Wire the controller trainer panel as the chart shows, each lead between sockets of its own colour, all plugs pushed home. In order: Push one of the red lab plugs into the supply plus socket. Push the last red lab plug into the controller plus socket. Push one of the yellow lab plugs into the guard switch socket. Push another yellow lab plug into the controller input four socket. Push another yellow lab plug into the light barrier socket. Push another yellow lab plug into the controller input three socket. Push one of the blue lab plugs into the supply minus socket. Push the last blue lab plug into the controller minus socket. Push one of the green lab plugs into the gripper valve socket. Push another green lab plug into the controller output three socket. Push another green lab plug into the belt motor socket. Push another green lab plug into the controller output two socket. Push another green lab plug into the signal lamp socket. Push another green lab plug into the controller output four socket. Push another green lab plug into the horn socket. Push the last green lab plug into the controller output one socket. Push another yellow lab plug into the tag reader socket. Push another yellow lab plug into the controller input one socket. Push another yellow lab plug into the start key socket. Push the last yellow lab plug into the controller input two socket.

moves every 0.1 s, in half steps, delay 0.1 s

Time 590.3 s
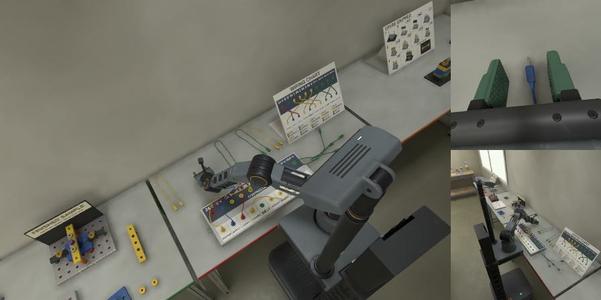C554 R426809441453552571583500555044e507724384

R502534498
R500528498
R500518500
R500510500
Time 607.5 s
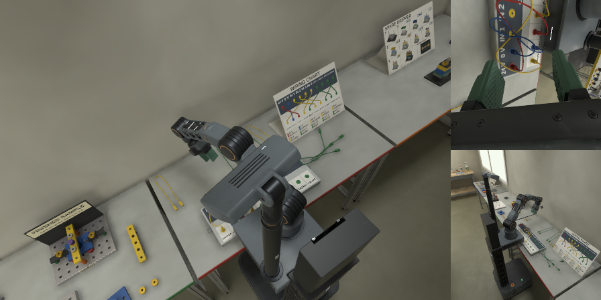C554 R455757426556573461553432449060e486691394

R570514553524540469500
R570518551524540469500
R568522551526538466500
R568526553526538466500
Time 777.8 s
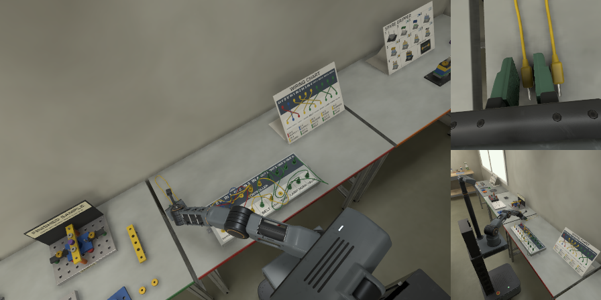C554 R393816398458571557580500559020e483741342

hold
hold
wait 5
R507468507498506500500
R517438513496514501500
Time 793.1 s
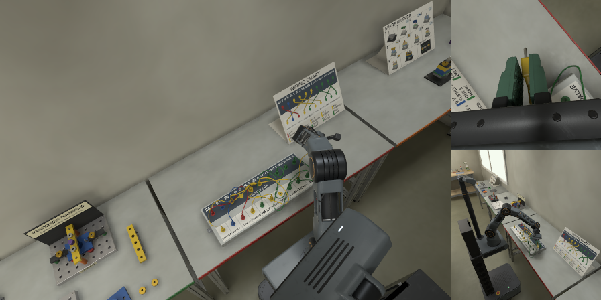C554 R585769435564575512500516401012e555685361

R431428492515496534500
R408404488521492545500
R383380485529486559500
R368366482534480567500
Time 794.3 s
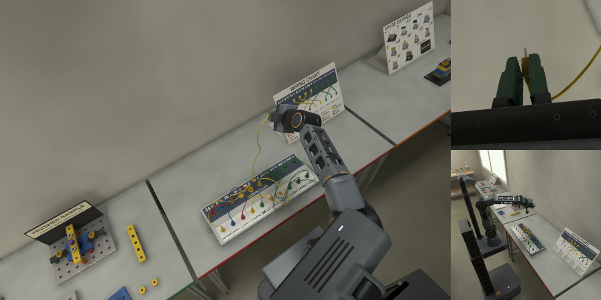C554 R519689425452549573476573436012e557669307

R480342524542502555500
R483362546535506550500
R479388568526506548500
R471424588517506543500
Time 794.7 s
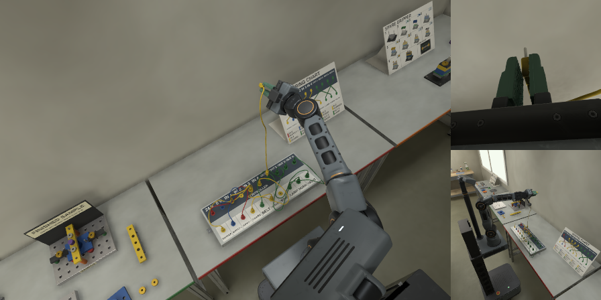C554 R514659431443508582448574457012e557669307

R466454603512506540500
R462478612507506535500
R461490616502506532500
R461496616504506530500
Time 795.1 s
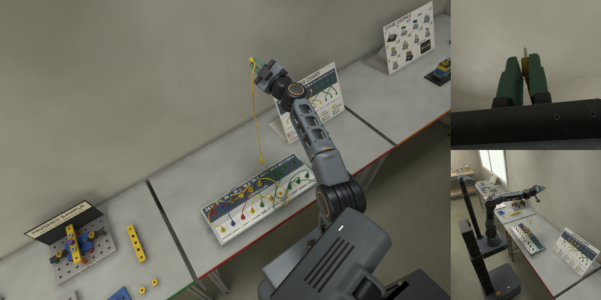C554 R507650452447487584428560464012e553670326

R462498616505506525500
R462506616509504516500
R462516612514500509500
R462536606516498507500
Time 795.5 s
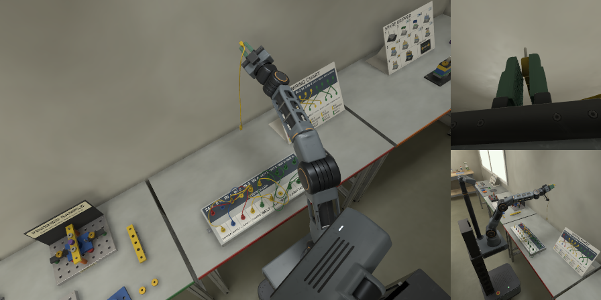C554 R499650475452475584419550469012e546679351

R467552599513498505500
R471590588504500501500
R473636579491500498500
R481650557479500496500
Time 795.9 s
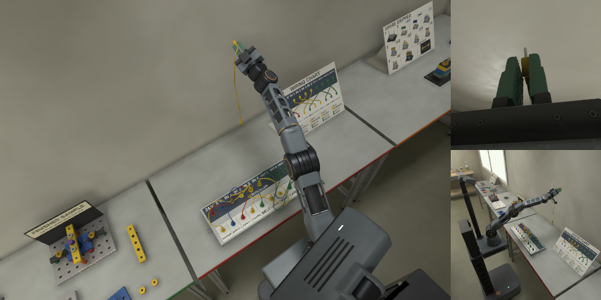C554 R493664495452470582419550471012e539700373

R491634526470500492500
R504622489465500489500
R515628462459500488500
R522640447455502489500
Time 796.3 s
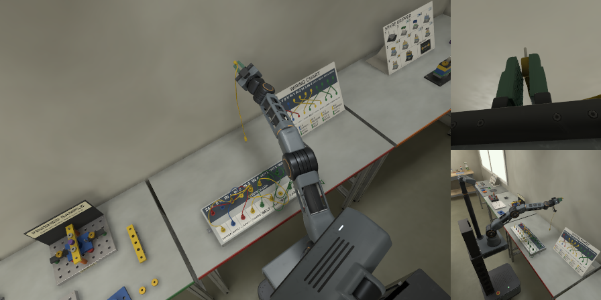C554 R492692498450491586421547460012e539702375

R527642433456502486500
R531638422459500488500
R532634418461500490500
R534630416463502489500
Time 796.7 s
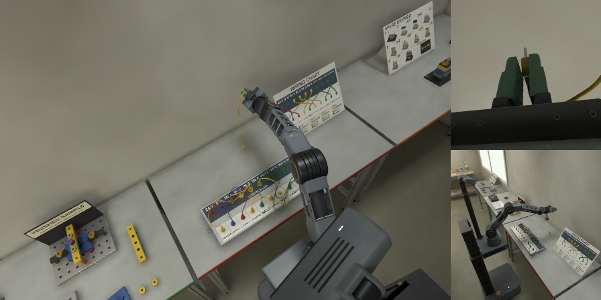C554 R497720485452520585424539448012e542689365

R533628414463502489500
R535622411465502491500
R536618409466502493500
R538610405468502492500
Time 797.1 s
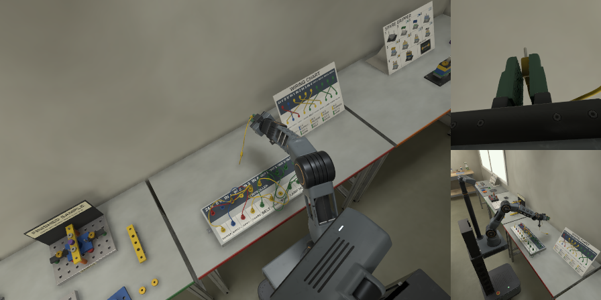C554 R504746467455544578426530440012e545683358

R540604398468502492500
R541594394470502492500
R545584391472504491500
R546570386472504493500
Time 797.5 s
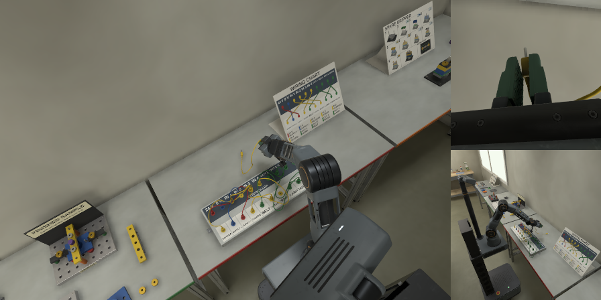C554 R512767446459562567426520436012e547680352

R549554380474504495500
R550542375476506495500
R550534375478506494500
R547530392483508495500
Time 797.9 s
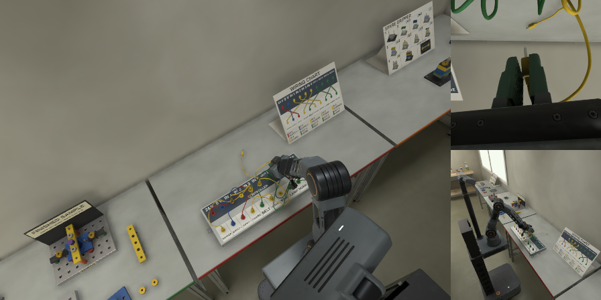C554 R523778420464574557424512436012e550675343

R539524429487508498500
R527542454485506497500
R516580458474502495500
R506594460471500496500
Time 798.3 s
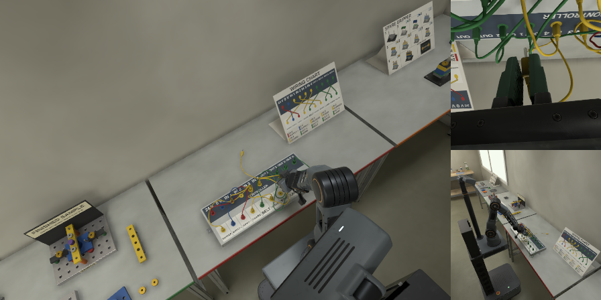C554 R530786405468581550421507439012e552672337

R499570476479498498500
R498536490489498498500
hold
hold
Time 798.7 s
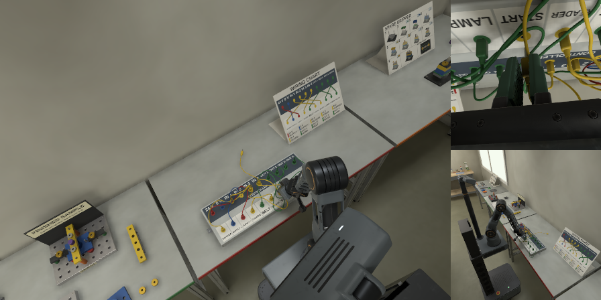C554 R530799401469587538422500437012e551677349

hold
R506502499
R512504498500500502500
R516506497
R514506497
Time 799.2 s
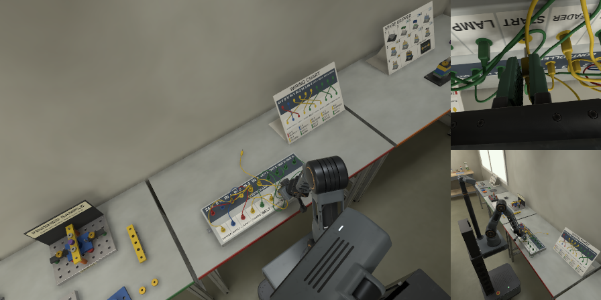C554 R531799401469587538422500437012e551678349

R508510500
R500512502
R491508504
R482502502
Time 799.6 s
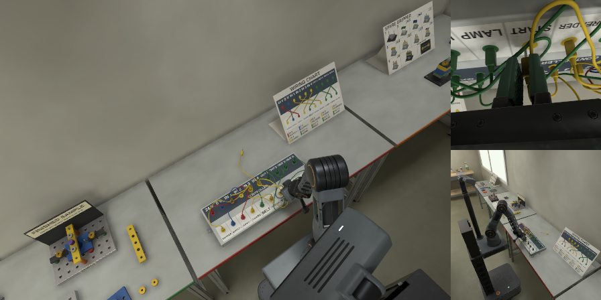C554 R533801401469587538422499437012e552679352

R486500501
R494502501
R500504500
R500506500
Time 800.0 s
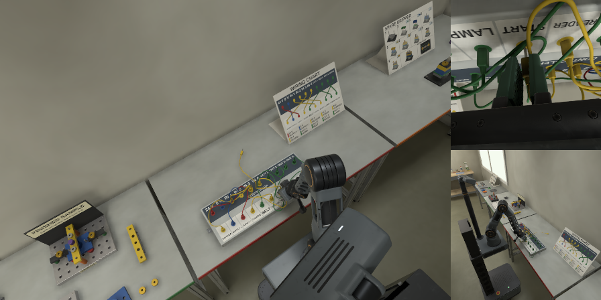C554 R530801401469587538422500437012e550679352

R500510500
R500512500
R500510500
hold
